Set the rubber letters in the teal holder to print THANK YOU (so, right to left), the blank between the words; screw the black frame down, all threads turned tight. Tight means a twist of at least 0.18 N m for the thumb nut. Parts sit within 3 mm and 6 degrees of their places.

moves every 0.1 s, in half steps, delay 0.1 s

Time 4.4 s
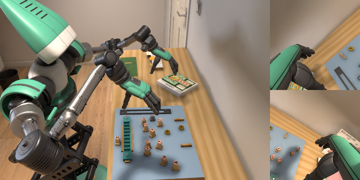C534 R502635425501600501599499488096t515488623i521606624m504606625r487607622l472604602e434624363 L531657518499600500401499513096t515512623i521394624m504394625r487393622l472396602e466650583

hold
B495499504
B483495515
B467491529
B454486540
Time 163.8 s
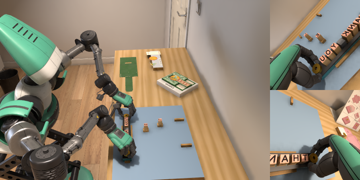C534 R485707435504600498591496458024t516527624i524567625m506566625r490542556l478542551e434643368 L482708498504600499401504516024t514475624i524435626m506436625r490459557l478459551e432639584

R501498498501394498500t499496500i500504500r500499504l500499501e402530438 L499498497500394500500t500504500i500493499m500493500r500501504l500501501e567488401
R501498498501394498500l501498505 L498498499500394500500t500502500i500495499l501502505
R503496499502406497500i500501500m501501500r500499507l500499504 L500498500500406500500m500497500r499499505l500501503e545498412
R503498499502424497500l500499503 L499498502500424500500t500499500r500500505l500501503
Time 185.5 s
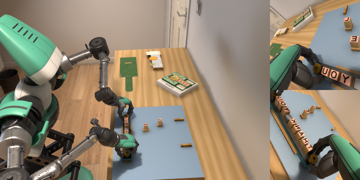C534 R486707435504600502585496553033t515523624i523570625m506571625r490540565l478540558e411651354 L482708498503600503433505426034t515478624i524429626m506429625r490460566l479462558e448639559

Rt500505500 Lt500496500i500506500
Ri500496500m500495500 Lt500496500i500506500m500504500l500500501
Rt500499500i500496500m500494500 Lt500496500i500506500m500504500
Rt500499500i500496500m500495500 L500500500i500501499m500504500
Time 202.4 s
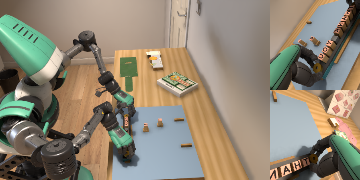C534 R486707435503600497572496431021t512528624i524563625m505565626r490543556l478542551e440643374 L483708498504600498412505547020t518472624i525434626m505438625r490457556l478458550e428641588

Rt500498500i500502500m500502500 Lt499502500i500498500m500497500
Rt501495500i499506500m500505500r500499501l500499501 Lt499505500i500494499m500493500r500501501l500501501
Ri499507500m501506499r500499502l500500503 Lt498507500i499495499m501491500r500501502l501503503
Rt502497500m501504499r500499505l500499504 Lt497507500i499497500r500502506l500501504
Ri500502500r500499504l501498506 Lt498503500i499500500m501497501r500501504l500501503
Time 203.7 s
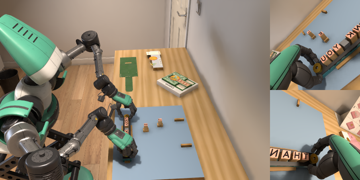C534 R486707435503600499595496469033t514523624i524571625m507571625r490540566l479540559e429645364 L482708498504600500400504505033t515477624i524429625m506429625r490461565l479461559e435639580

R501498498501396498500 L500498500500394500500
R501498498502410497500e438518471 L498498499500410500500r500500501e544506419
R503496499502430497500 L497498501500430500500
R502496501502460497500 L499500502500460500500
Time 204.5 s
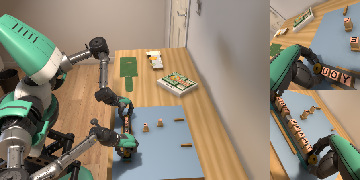C534 R486707435504600503585495553033t514523624i524571625m507571625r490540566l479540559e411651354 L482708498504600503433505426033t515477624i524429625m506429625r490460566l479461559e448639559

hold
L501500498
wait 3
Rt501504500i500495500m500495500 Lt500495500i500505500m500504500
hold
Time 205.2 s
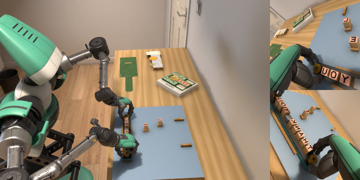C534 R486707435504600503585495553033t514523624i524571625m507571625r490540566l479540559e411651354 L482708498504600503432505426033t515477624i524429625m506429625r490460566l479461559e448639558

Ri500495500m500495500 Lt500495500i500505500m500504500
Rt500498500i500495500m500495500 Lt500496500i500505500m500504500
Ri500495500m500495500 Lt500496500i500505500m500504500
Ri500495500m500495500 Lt500501500i500501500m500504500
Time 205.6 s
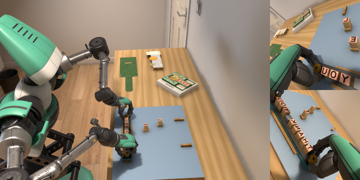C534 R486707435504600503585495553025t515525624i524564626m507564625r490540566l479540559e411651354 L482708498504600503432505426023t515472625i524435626m506435625r490460566l479461559e448639558

R500500500i500494500m499500500 Lm500505500
Rt501505500i499497499m500498499 Lm500505500
Rt502517497i498492497m499493497r500500498l500500498 Lt501487497i499508498m500503498r500500499l500500499
Rt503527492i498487495m500488495r500500497 Lt502476493i498513496m500507496r500500497l500500497
Rt502520494i498489496m500491496l501500497 Lt503475492i498513496m500508495
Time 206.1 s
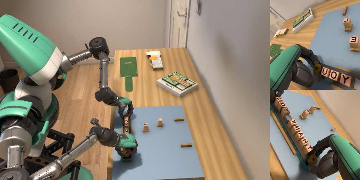C534 R486707435504600503585495553021t515525624i523561626m506562625r490540566l479540559e411651354 L482708498504600503433505426021t515473624i524436626m506438626r490460566l479461559e448639559

Rt501518494r500500497 Lt503478493i498512496m500508496r500500497
R499498502500506500500r500500497l501501498 L500498500500506500500t503479493r500500497l501499498
R499498502500520500500l500500498 L498498499500520500500l501499498
R497498501500530500500t502518495i499490496r500500497l500500498 L498498499500530500500r500500497l501499498
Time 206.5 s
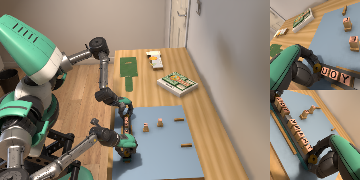C534 R486707435504600503585495552020t515527624i523561625m507562625r490540562l479540556e411651354 L482708498504600503432505427019t514470624i524436626m506438625r490460562l479460556e448639559

R497498501500534500500 L498498499500534500500t503478493i498513496m499509497r500500497l500500498e486490525
R498498499499534502500t504518495i499491497r500501497l500501498 L501498498500534500500t502476491i498515495m499510496l500500498
R498498499501532503500t505521494i498490497m499488495l500501498 L501498498500532500500t501473489i498517494m499511495r500499498l500500498
R498500499500530500500t505523493i498489496m498486494r500501498 L499498497501530498500t500472489i498518494m500510495r500499498l500499498
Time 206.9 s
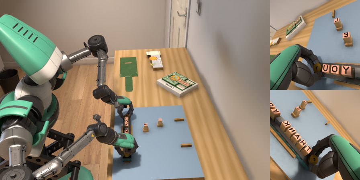C534 R486707435504600502595496532019t513527623i524560625m507563625r490540559l479540553e414650355 L482708498504600502418505443018t517470624i523436626m506439624r490460559l479460553e446638564

R498500499500528500500t506525491i497488495m498484493r500501498l500501499 L499498497501530498500
R498498499500524500500l500501499 L499498497500526500500t497472489r500499499
R499498497500518500500r499501499 L501498496500518500500
R499500494500512500500r499502499 L501498496500514500500
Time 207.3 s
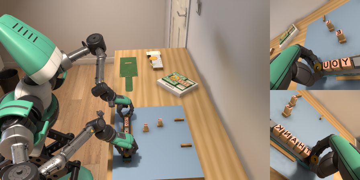C534 R486707436504600501599496514017t512529623i523558624m506563625r490542556l478542551e418649357 L482708499504600502408505460017t520470624i523435626m505441624r490459557l478459552e443638569

R499500494499510502500 L502498494500512500500t494472489i498520493m500507497r499499499l500499499
R499500497500498500500 L499498497500498500500
hold
Lt493472489r500499500
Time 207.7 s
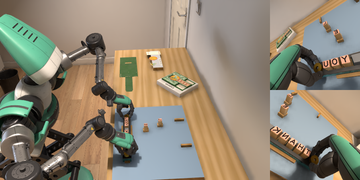C534 R486707436505600501599495510017t512529623i523558624m505563625r490543556l478542551e418649357 L482708498504600502407505463017t519470624i524435626m505441624r490458556l478458551e443638570

hold
Rt508524491i499490496m500483491
Rt506518494i499492497m500487494 Lt497480493i498515495m500506497
Rt502506498i499497499m500495498 Lt498493498i499505499m500502499
Rt499500500i499501500m499500500 Lt500501500i500499500m500499500
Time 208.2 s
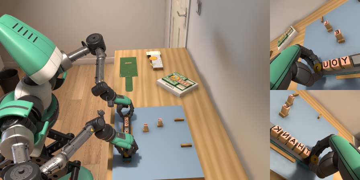C534 R486707436505600501599495511018t513528623i524558624m506563625r489543556l478542551e418649357 L482708498504600502407505463017t518470624i525435626m505441624r490457556l478458551e443638570

Rt500499500i499501500m499501500 Lt500501500m500499500
Rt500499500i500502500m499502500 Lt500502500i500498500m500498500
Rt500498500i500502500m500502500 Lt500502500i500498500m500498500
Rt501495500i500507500m500506500r500499501l500499501 Lt499505500i499495499m500493500r500501501l500501501
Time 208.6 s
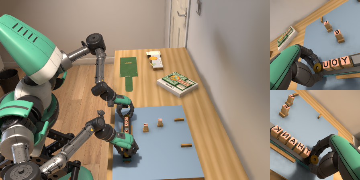C534 R486707435505600501599495510023t512526623i523562625m505566625r489543556l478542551e418649357 L482708498504600502407505463023t519472624i525432626m505438625r490457556l478458551e443638570

Rt502495501i500510500l500500503 Lt498505500i499496499m501490500r500500503l501503503
Rt502498501m501503500r500498506l500499504 Lt497504500i499498499m502491500r500501504l501502505
Ri501504501r500499504l501497504 Lm501496501r500501507l500501503
Rr500498507l501498505 Li500501500m501500501l500499504
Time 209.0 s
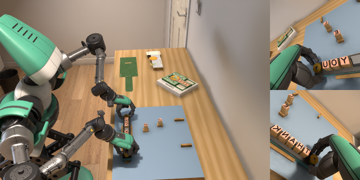C534 R486707435505600501599495510034t514522624i523571625m506571625r490541560l478540555e418649357 L482708498504600502407505463034t516477624i523428625m506428625r490459561l478460555e443638570

L500500500500508500500t499500500r500501505l500501504
R500498500499496502500t501500500r500499504 L500500500500518500500m500501500r500500502l501501504
R498498499499492502500l501500502 L500500500500538500500r500500502
R499498497500486500500r500500501 L500498500502560501500r500500501e466502549
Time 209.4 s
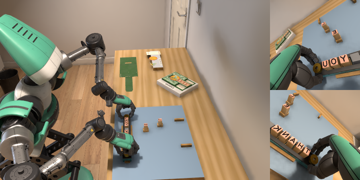C534 R486707435504600501599496513033t515523624i524571626m506571625r490540565l478539559e418649357 L482708498504600501403505475033t516477624i524429625m506429625r490459565l479461559e441639573

R499498497500482500500 L501498498502578501500
R499500497500482500500 L501498498501584498500e448512564
R499498497500484500500 L501500498499572497500
R498500496500488500500 L501500498498554499500
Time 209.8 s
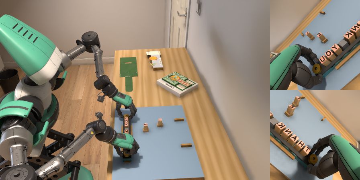C534 R486707435504600501597496523033t515523624i524571626m506571625r490540566l479539560e416650356 L482708497504600500403504523033t516477624i524429625m506429625r490459566l479461559e434640582

L501500498500530500500
L500498500
hold
hold
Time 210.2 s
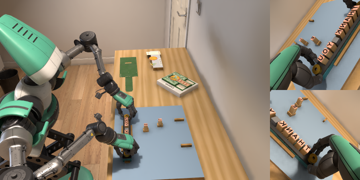C534 R486707434504600501596496527033t515523624i524571626m506571625r490540566l479539560e414651355 L483708497505600499409505540033t515477624i524429625m506429625r490459566l479461559e430641587

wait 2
Rt500503500i500496500m500497500 Lt500498500i500503500m500503500
Rt500505500i500493500m500495500 Lt500495500i500505500m500505500
Rm500495500 Li500505500m500505500
Rt500504500i500493500m500494500 Lt499496500i500505500m500504500
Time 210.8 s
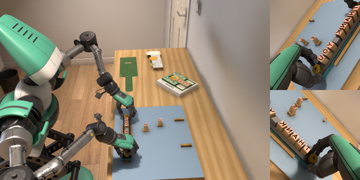C534 R486707434504600501596496527025t515527624i524566626m506566626r490540566l479539560e414651355 L483708497504600499408505540025t516474624i524433625m506433625r490459566l479461559e430641587

Rt500504500i500498499m500494500 Lt500499500i500501500m500501500
Rt500501500m500500499 Lt500492498i500503499m500504498r500500498l500500499
Rt501510497i499492497m500495497r500500499l500500499 Lt501485496i499506498m500507497r500500497l500500497
Rt502521493i498487496m499490495r500500497l500500497 Lt501485495l501500497
Rt503528489i497483495m499485494l501500497 Lt501485496i499506499m500508498r500500497
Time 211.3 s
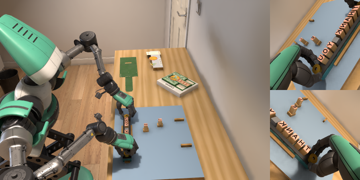C534 R486707434504600501596496527021t515528624i524564625m506565625r490540566l479539560e414651355 L482708497504600499408504540021t515472624i524437625m506435625r490459565l479461558e430641587

R499498502501512498500r500500497 Lt501486496r500500497l501499498
R499498502500526500500r500500497l501501497 Ll500500498
R500498500500534500500 Lt501488497i500504499m499506498r500500497l500500498
R500498500500536500500m499485494r500500497 Lt500490498i500503499m499505498l500500498
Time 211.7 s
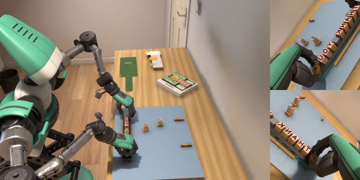C534 R486707435504600501598496519018t514530624i524562625m506564625r490540562l479539556e416650356 L482708497504600499408505540020t516471624i523438625m507436625r490460561l479460555e430641587

R498498499500534500500m499485493r500501497l500500498 Lt500491498i500502499m500504498r500499497l500499498
R498498499499530502500e528482516 Lt500493498l500499498
R498498499499528502500t508526490r500501498l500500498 Lt500494499i499501500m500503499r500499498
R498498499497528501500 Lr499499499l500499499
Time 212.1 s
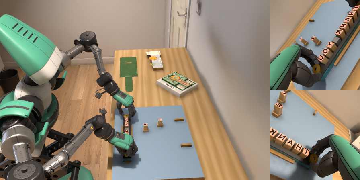C534 R486707435504600500600496494017t510531623i525561625m505564625r490541558l479540553e422647359 L483708497504600499408505540021t516472624i524437625m507436625r490459558l479460552e429641587

R498498499498522499500
R499498497500516500500t511526490m500485493r500501499l500501499 Li500502499
R499498497500512500500
R499498497499512502500 Lt500495499i500501500m500503499l500500501
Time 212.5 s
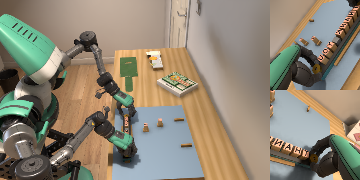C534 R486707435505600500598495481016t510531623i525561625m505564625r490541557l478541552e426647362 L482708497504600499408505540021t516472624i523437625m506435625r490458557l478459552e430641587

R499498497499510502500t512526490i496485495r500501499l500501499 Li500501500r500500501
R499498497500510500500
R499498497500510500500
R499500497499512502500 Lm500502499l501500501
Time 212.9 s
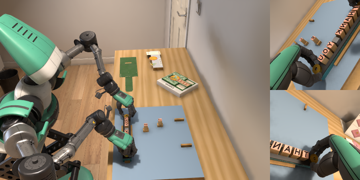C534 R486707435505600499597495475017t511531623i525561626m505564625r490542556l478542551e427646363 L483708497504600499408505540021t516472624i524437625m506435625r490458558l478459552e430641587

R499500497499512502500t512527490i496485494r499501500 Lt500496499r500500501
R498500496500512500500
R498500496500510500500
R498500496499510502500t513527489 Lt499495498m500503499
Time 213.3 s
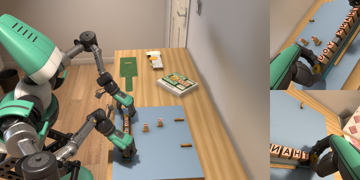C534 R486707435505600499595495468017t511531623i525561626m505564625r490543556l478542551e429646364 L483708497504600499408505540021t516472624i524437625m506435625r490458559l478459553e430641587

R499500497499512502500 Lt500494498
R499500497499512502500 Lt500492498i499503499m500504499r500500499
R498500496500512500500 Lt500490498i499504499m500505499r500499498l500500499
R498500496500510500500 Lt500489498m500506498l500500498
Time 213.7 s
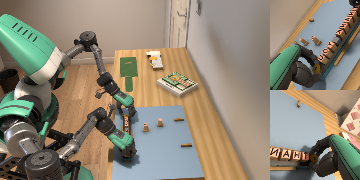C534 R486707435504600498592495461017t513531624i525561626m505564625r490543556l478542551e432646366 L482708497504600499408505540021t516472624i524437625m506435625r490458559l479459553e430641587

R500500500500498500500t513527489i496484493 Li500504499r500499498
hold
Lt500489497m499506498l500499499
hold
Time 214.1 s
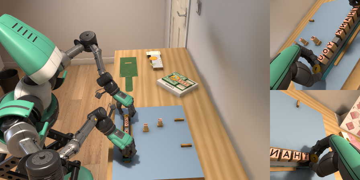C534 R486707435505600499592495462017t514531624i525561625m505564625r490543556l478542551e431646366 L482708497504600499408505540020t515471624i524438625m507436625r490457557l478459551e430641587

hold
Rt508521493i497488496m501489496 Lt500492498i499503499m500504498r500500499
Rt503507498i499496499m500496499 Lt500497500i500501500m500502500r500500499
Rt500499500i500501500m500501500 Lt500501500i500499500m500499500r500500501
Rt500499500i500501500 Lt500501500i500498500m500499500r500500501
Rt501499500i500502500m500502500 Lt500502500i500498500m500498500
Rt501498500i500502500m500502500 Lt500502500i500497500m500497500
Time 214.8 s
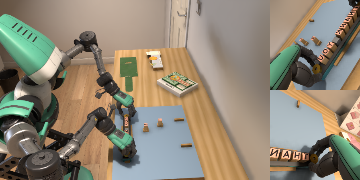C534 R486707435504600498592495462021t514528624i526563626m505566625r490543556l478542551e431646366 L483708497504600499408505540024t515474625i524436625m506434626r490457557l478458551e430641587

Rt501495500i500507500m500506500r500499501l500499501 Lt500506500i500494500m500494500r500501501l500501501
Rt501491500i499512499m501509499r500500503 Lt500506500i500492500m500493500r500502504l501502503
Rt500493501i498510500m501506500r500499504l501498505 Lr500501504l501502506
Rt500497500i498504500m501502500r500499503l501499504 Lm500498500r500501503l500501504
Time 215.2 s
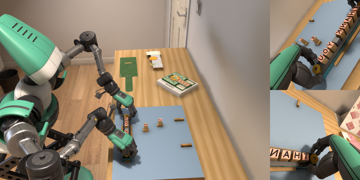C534 R486707435504600498592495461038t515521624i525573625m505574625r490542559l478540552e431646366 L483708497504600499408505540037t515479625i524428625m506427626r490459560l478460554e430641587

Rr501497504l501499506 Lr500500502l500500502
Rm501499500r500498504 Lr500500502l500500502
R498494499l501499504 L500496500r500500502
R498474499r500500502l500500502 L498472499r500500502
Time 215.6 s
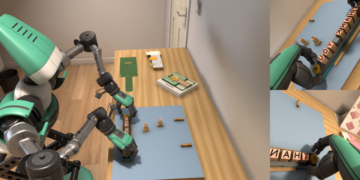C534 R486707435504600498592495461038t515521624i524573625m506574625r490540563l479539558e431646366 L483708497504600499408505540038t515480625i524427625m506427626r490459562l478460557e430641587

R499446497r500500502 L498444503r500500502l500500502
R496418488500492500500 L495414518500498500500r500500502
R491402473499482502500 L489404538l501500501e451470528
R482402450499466502500 L484414568502494501500r500501501l501501501
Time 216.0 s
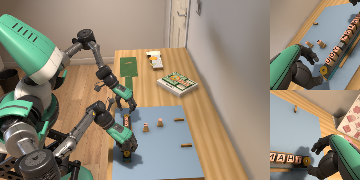C534 R485692433504600499594496466038t515521624i524573625m506573625r490540565l478539560e426643362 L482693501504600499408505539038t515480625i524427625m506427626r490459565l478460559e424636590

R474410430501454503500 L479434594501492503500r500501501
R471418417501446503500 L477446609501490503500
R472420415499444504500 L476450613501490503500
R475428421498448503500 L476452613502488504500
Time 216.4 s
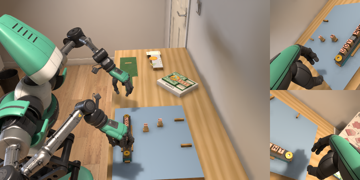C534 R480675418502600500600498501038t515521624i524573625m506573625r490540565l478539560e403650352 L477681520504600499406504534038t515480625i524427625m506427626r490460566l479461560e406641601

R477436430498454503500 L478454614502488504500
R481450445499462502500 L478452614502490504500
R487464461499472502500 L478452614501490503500
R494480480 L478454607501490503500
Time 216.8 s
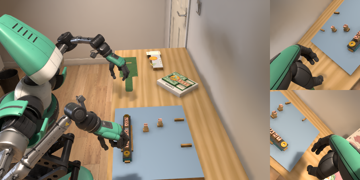C534 R476665406500600500596499527038t515521624i524573625m506573625r490540565l478539560e394654350 L472671543502600499404502527038t515480625i524427625m506427626r490460566l479461560e389650606

L480460597502490504500
L484468576502494504500
L490478556501496503500
L495488530
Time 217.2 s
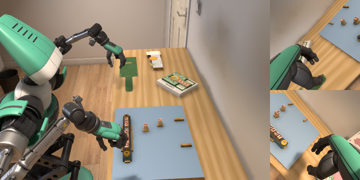C534 R475664405500600500596500529038t515521624i524573625m506573625r490540565l478539560e394654350 L469665558501600499403501522038t515480625i524427625m506427626r490460566l479461560e382655606

L498496511502498501500
hold
hold
hold
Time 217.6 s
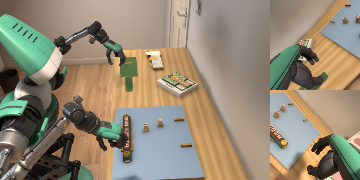C534 R475664405500600500596500529038t515521624i524573625m506573625r490540565l478539560e394654350 L469664560500600500402500522038t515480625i524427625m506427626r490460566l479461560e382655606

hold
hold
hold
hold
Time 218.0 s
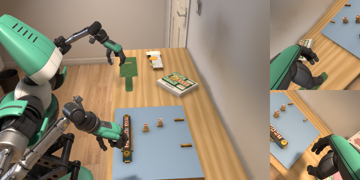C534 R475664405500600500596500529038t515521624i524573625m506573625r490540565l478539560e394654350 L469664560500600500402500522038t515480625i524427625m506427626r490460566l479461560e382655606

hold
hold
hold
